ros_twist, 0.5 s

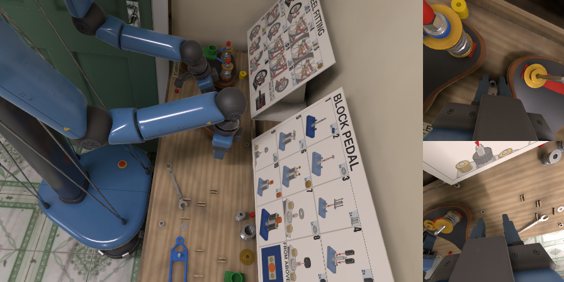R 524 -109 122, 2 4 -100, -18 -98 -4, 40. L 502 178 31, 40 9 -91, 21 -98 0, 22. Base. Camera 432 -544 865, 7 52 -85, 99 3 11

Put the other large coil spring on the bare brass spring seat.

right_twist: {linear: {x: 0.030, y: -0.132, z: -0.007}, angular: {x: 0.40, y: -0.07, z: -1.39}}
right_gripper: {position: 0.048}
left_twist: {linear: {x: 0.000, y: 0.000, z: 0.000}, angular: {x: 0.00, y: 0.00, z: 0.00}}
left_gripper: {position: 0.022}
cmd_vel: {linear: {x: 0.000, y: 0.000}, angular: {z: 0.000}}
